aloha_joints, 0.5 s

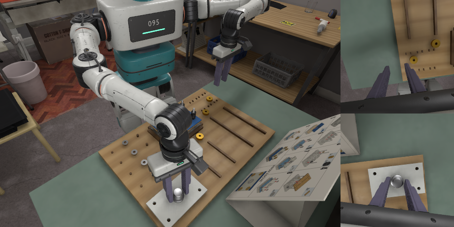R joints 91 15 -90 36 -93 84 -155, 677 -210 58, 14 -1 -99, -5 -100 0, 39. L joints 105 56 -95 125 -79 91 -99, 359 212 103, 0 0 -100, 20 -98 0, 42. Torso joints 331. Base. Camera 890 -369 619, -62 38 -69, 51 86 1
[1.831, 0.972, -1.660, 2.190, -1.379, 1.588, -1.722, 0.33, 1.585, 0.255, -1.567, 0.631, -1.626, 1.458, -2.710, 0.31, 0.331, 0.000, 0.000, 0.000]

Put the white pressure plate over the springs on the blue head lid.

[1.832, 0.972, -1.660, 2.191, -1.379, 1.588, -1.722, 0.33, 1.591, 0.255, -1.566, 0.632, -1.624, 1.465, -2.710, 0.00, 0.331, 0.000, 0.000, 0.000]
